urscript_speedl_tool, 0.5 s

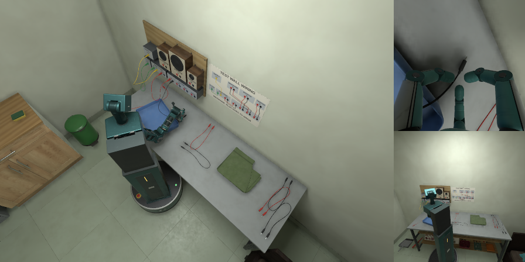R -146 1571 1111, 41 85 33, 88 -27 -40, 22, tips 0 -19 137, 16 9 136, -17 10 137. Base. Camera 1620, 0 86 52, 100 0 0

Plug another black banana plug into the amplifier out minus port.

speedl(in_tool([-0.009, 0.004, 0.075, 0.12, 0.07, -0.22]), a=5)
rq_move(217)
set_thumb([0.000, 0.000, 0.000])
set_index([0.000, 0.000, 0.000])
set_middle([0.000, 0.000, 0.000])
set_base([0.000, 0.000, 0.000])
